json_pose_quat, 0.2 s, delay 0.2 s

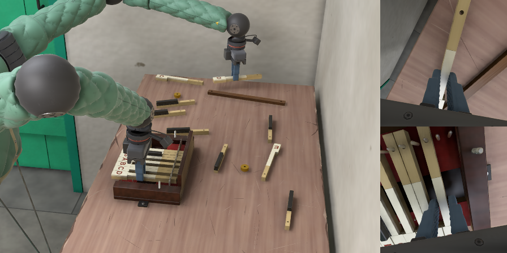R 582 -12 49, 0 0 -100, -1 -100 0, 17. L 810 650 51, 0 0 -100, 32 -95 0, 12. Base. Camera 892 -1284 1024, -11 84 -53, 99 13 1
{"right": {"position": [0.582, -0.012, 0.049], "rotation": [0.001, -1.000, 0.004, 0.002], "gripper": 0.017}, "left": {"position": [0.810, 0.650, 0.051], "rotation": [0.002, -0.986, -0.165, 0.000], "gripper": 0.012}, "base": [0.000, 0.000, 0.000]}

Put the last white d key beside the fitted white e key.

{"right": {"position": [0.584, -0.011, 0.069], "rotation": [0.000, -1.000, 0.013, 0.002], "gripper": 0.025}, "left": {"position": [0.788, 0.602, 0.080], "rotation": [0.002, -0.989, -0.150, 0.003], "gripper": 0.006}}
